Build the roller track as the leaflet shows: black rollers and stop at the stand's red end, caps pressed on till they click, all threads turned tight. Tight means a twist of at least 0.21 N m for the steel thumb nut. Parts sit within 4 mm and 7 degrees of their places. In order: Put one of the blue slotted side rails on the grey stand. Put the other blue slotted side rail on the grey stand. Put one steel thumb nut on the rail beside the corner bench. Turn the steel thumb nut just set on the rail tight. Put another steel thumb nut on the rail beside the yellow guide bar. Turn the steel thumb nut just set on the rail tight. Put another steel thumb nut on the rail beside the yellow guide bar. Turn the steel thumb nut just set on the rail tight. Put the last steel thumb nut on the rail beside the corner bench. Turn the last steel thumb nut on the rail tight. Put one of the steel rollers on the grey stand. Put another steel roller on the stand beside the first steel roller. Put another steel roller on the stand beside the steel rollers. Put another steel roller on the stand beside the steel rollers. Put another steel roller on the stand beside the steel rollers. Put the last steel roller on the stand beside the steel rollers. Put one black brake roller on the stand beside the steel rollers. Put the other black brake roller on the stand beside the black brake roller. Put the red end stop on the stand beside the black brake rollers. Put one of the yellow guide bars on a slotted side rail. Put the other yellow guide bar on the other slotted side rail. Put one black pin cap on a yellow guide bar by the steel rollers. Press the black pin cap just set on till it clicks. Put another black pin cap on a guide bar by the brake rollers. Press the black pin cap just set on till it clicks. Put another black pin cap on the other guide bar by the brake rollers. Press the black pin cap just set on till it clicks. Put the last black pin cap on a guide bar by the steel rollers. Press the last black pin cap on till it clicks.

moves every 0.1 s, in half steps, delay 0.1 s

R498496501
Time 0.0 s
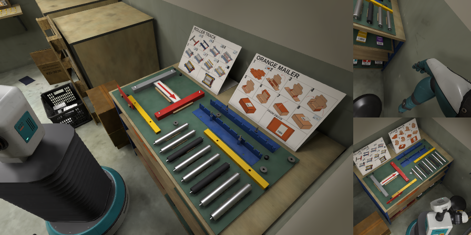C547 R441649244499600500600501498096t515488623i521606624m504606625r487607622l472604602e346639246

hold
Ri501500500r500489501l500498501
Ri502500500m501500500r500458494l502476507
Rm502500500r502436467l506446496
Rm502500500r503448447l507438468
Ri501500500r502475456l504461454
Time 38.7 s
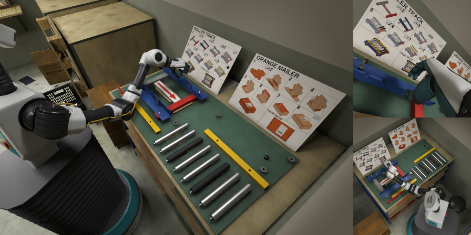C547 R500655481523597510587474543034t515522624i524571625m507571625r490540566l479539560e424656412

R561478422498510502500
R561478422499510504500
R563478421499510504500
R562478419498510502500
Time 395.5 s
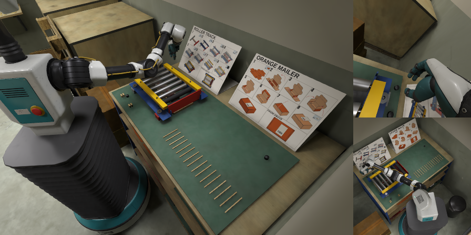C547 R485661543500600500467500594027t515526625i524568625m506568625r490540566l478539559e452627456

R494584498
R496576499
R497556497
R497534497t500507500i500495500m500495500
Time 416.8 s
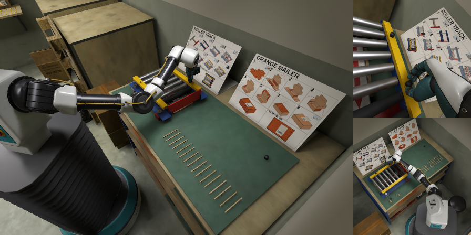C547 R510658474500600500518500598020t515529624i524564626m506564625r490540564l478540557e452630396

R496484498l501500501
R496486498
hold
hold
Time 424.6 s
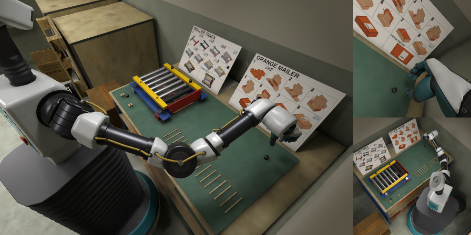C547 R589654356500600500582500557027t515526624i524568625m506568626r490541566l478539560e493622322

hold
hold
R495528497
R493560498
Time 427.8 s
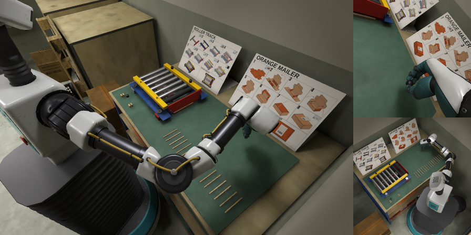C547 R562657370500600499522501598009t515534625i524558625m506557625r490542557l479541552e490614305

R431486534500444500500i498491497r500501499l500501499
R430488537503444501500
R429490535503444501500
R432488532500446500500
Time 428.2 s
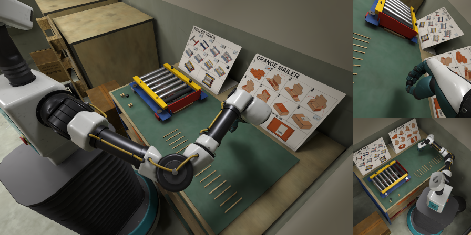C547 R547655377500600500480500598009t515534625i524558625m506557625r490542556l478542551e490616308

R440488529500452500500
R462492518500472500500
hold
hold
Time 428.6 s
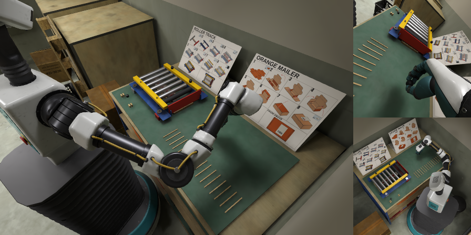C547 R537654382501600500454501589009t515534625i524558626m506557625r490543556l478542551e491622313

R497496499501500502500
hold
hold
hold
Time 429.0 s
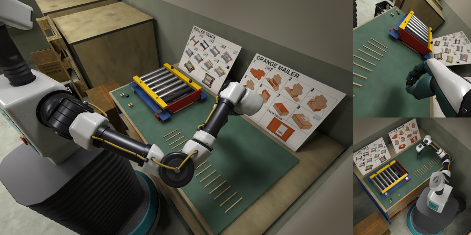C547 R537654382500600500454500589009t515534625i524558626m506557625r490543556l478542551e491622314

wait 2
R499498498
hold
R498496501
hold
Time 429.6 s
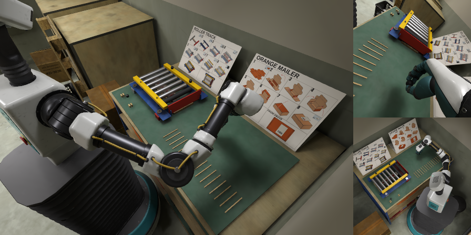C547 R538654382500600500454500589009t515534625i524558626m506557625r490543556l478542551e491622314

Rt499518494m500489494
B498503504
B493513515
B485526530
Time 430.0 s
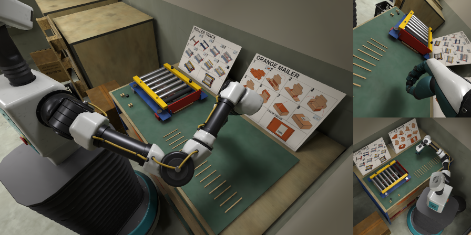C547 R537654384500600500453500588009t515534625i524558625m506557625r490543556l478542551e491622315

B479535542
B475540548
B477538545
B482530536
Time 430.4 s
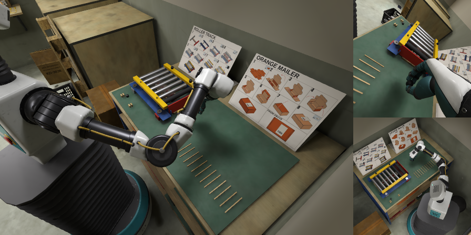C547 R513653406500600500442500581009t515534625i524557625m506557625r490543556l478542551e479622328

B489518522
B496508510
B496511513
B492523526
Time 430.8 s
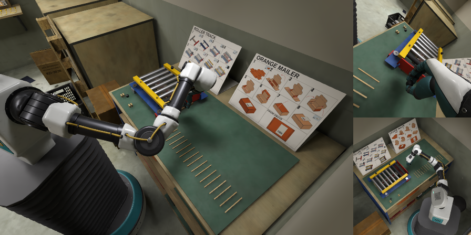C547 R502654414500600500437500578009t515534625i524557625m506557625r490543556l478542551e470623338

B486537540
B484544546
B484544545
B486538539
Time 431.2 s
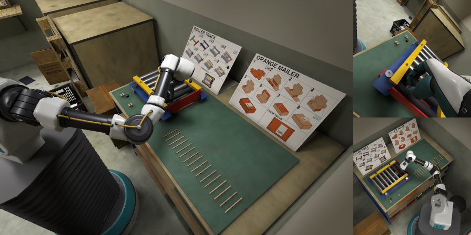C547 R476653434500600500428500569009t514533625i524557625m506557625r490543556l478542551e457622351

B490525526
B496510512
hold
hold
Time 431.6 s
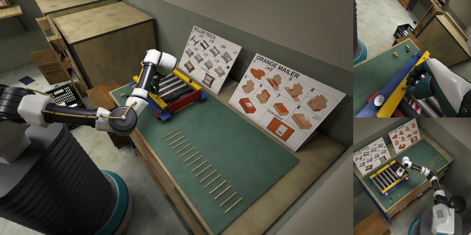C547 R462653442500600500424500565009t514533625i524557625m506557625r490543556l478542551e445623362

hold
hold
hold
hold
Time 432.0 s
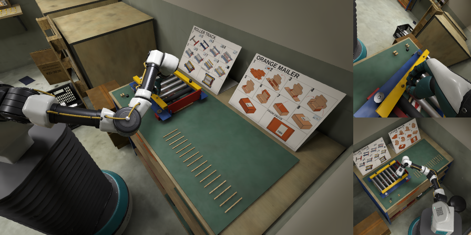C547 R463654442500600500424500565009t514533625i524557625m506557625r490543556l478542551e446622362

hold
hold
hold
hold
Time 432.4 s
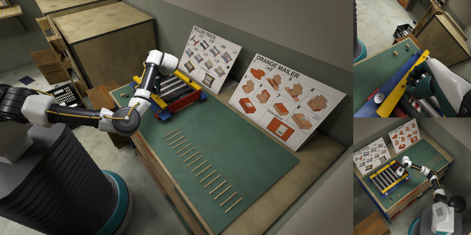C547 R463654442500600500424500565009t514533625i524557625m506557625r490543556l478542551e445622362

R497508492
R499520486500500498500
R499516488
hold
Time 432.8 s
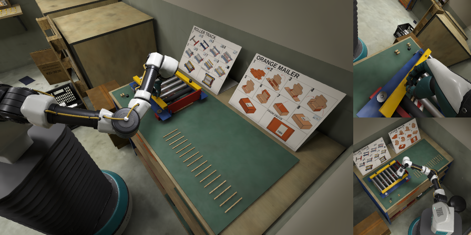C547 R463657441501600500424501565009t514533625i524557625m506557625r490543556l478542551e446622359

hold
hold
hold
R498498500498500500500
R498502500
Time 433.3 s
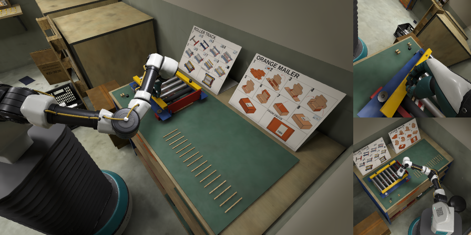C547 R463657440501600500424501565009t514533625i524557625m506557625r490543556l478542551e446621359

R498504500
R498504498
R496504498
R496504498
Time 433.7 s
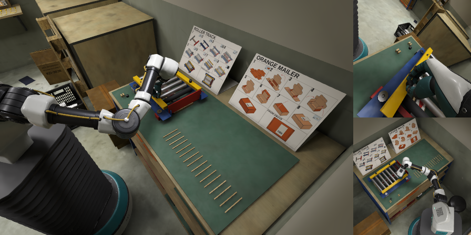C547 R463659441500600499424501565009t514533625i524557625m506557625r490543556l478542551e445623360

R498504498
R498502498
R498500498
hold
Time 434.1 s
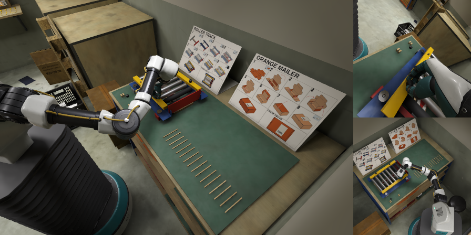C547 R463660441501600499424501565009t514533625i524557625m506557625r490543556l478542551e445624360

hold
hold
Rt500511497i499495498m500493497
Rt500502500i500499500m500499500
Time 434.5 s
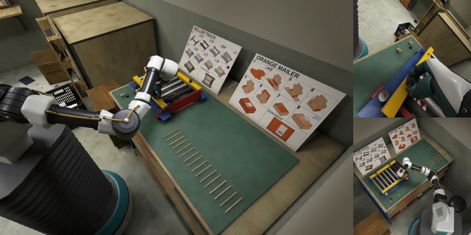C547 R463660441501600499424501565009t514533625i524557625m506557625r490543556l478542551e445624360

Rt500498500i500502500m500502500
Rt500497500i500504500m500504500
Rt500495500i500506500m500506500r500499501l500499501
Rt500496499i499506500m500506500r500497503
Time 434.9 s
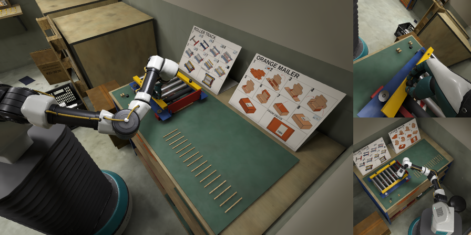C547 R463660441501600499424501565015t514530625i524560625m506560625r490543556l478542551e445624360

Rt500499499i500504500m500504500r500498506l500499504
Ri500501500m500501500l501499503
R496494498l501499506
R496490498r500500502
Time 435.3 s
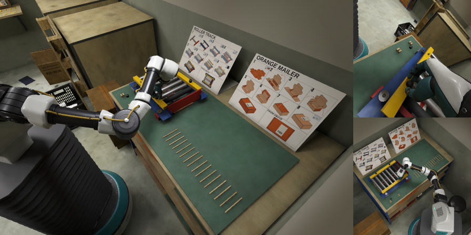C547 R463660441501600499424501565021t514528624i524565625m506565625r490540561l478540554e445624360

R498486498t501501500r500500502l500499504
R498484498502500500500r500500502l500500502
R498484496r500500502
R498486496r500500502
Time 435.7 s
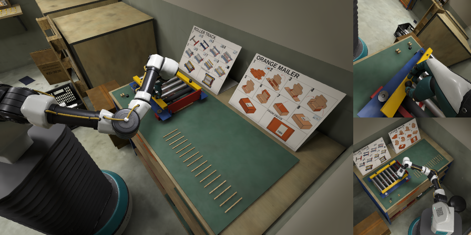C547 R463658440500600500424501565020t515529624i524564625m506564625r490540564l478539559e445622359

R498484498r500500502
R498486500
hold
R496496498
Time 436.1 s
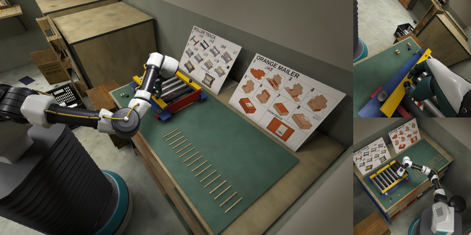C547 R464656440500600500424500565020t515529624i524564625m506564625r490540566l478540559e446621359

Rt500503500i500496500m500496500
Rt500504500i500495500m500495500
Rt500504500i500494500m500495500
Rt500504500i500494500m500495500
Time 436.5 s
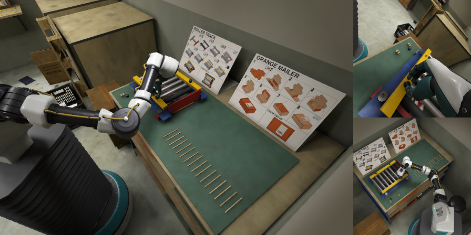C547 R463656440500600500424500565014t515532624i524561626m506561625r490540566l478540559e446621359

Rt500504500i500494500m500495500
Rt500504500i500494500m500495500
Rt500504500i500494500m500495500
Rt500504500m500495500
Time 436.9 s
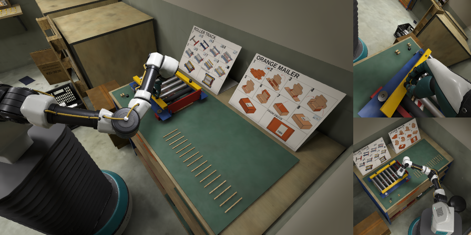C547 R463656440500600500424500565003t516537624i524554626m506555625r490540566l478540559e446621359

Rt499504500
R498500498t499504500
R498504498t500501499i499498499m500498499
R498508498t501513495i498493497m499494497r500500498l500500499
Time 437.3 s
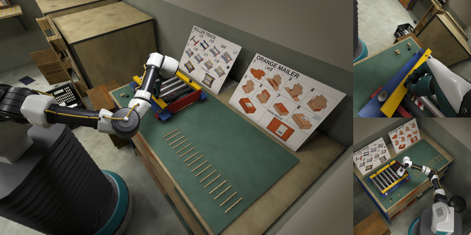C547 R463656440500600500424500565000t515540625i524551626m506550625r490540566l478540559e446621359

R498512498t503522491i497489495m499490495r500500497l501500497
R498514498t502518493i498492496m499493496
R500518498t503520491i496488495m499491496r500500497
R498520498t502514494i496491497m499494498r500500497l500500498
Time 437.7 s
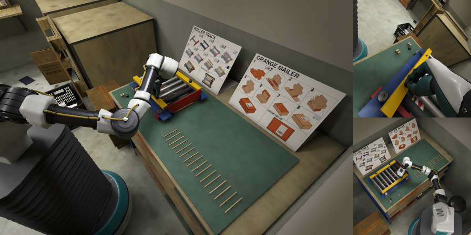C547 R463657440501600500424501565000t515543623i525548625m506547623r490540563l479540557e446622359

R498520500t501509497i497494498m500497500
R496522500t500504499i498496499m500500501r500501499
R498524500l500500501
R498528500r500501501
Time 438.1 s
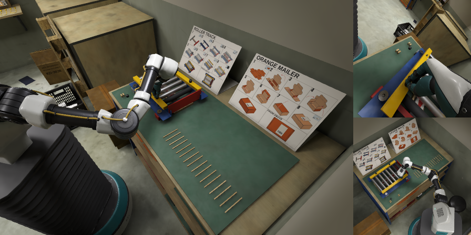C547 R463658440501600501424501565000t515542623i524548625m506546623r490540561l479540555e446622359

R498530500
R498532502r500500501
R498536502m500500501
R500500502498500502500l500500501
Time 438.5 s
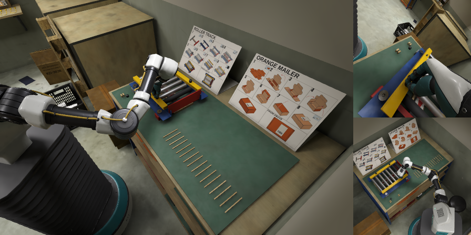C547 R463658440502600501424501565000t515542623i525548625m506546622r490541562l479540556e446622359

hold
Rt500506498i498498499
Rt500508497
Rt500506498i498495498
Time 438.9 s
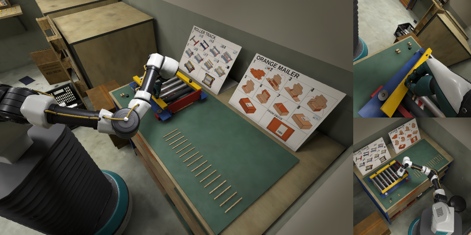C547 R464657440501600500424501565000t516542624i525550626m506546623r490541562l478540557e446622359

Rt500506498i498496498
R496506502500500502500t500507498i498495498
R496510500t500509497m500499500l501500499
R496514500i498494498m500499500
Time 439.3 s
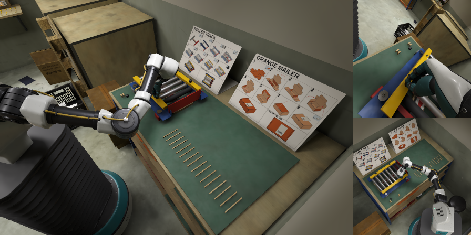C547 R463657440500600500424500565000t516542624i524550625m506546623r490541562l478540557e446622359

R496518500t500511496
R498522500t501512495i498494497m500499499r500500499
R498524502t501513495i497494497m500498500
R498526502t501514494i497490496m500497499l500500499
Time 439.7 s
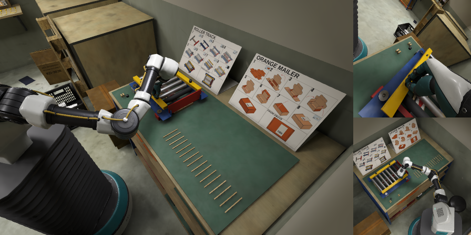C547 R463658440501600500424500565000t516542624i524550625m506546622r490541562l479540556e446622359

R498528502t501515494
R498530502t501516494i496489496m500496499r499501499
R498532502
R496534502t500510497i497494498m500500501
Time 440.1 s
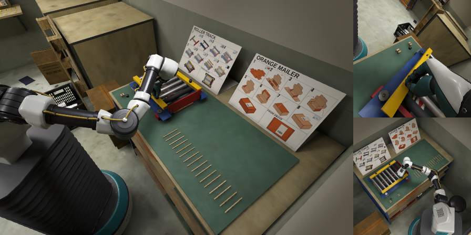C547 R463658440501600500424501565000t516542623i524548625m506544621r490541561l479540555e445622359

R498536504t500505499i499496499m500502503
R498538506r500499501l500500501
R498542506m500503503r500499502
R500500504
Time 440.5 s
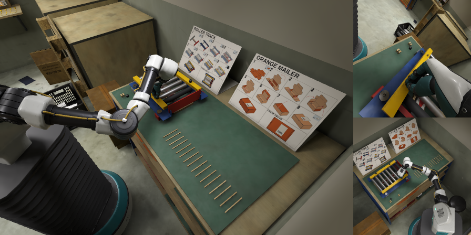C547 R463658440501600501424501565000t516541624i524548625m506543621r490541561l478540556e445623359

R501502506500500500500
hold
Ri498495498
Rl501500501
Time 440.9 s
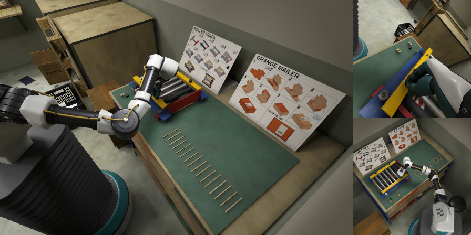C547 R464658440501600500424501565000t516541624i525549625m506545622r490540562l478540556e446622358

hold
R498492504t499505498i498496499m500503502
R498466506t499497500i500504501m501511503r500500502l500500501
R481450514500508500500t499488500i499514501m501518502l500500502
R447460532500522500500t499485500i500514500m500515501r500500502
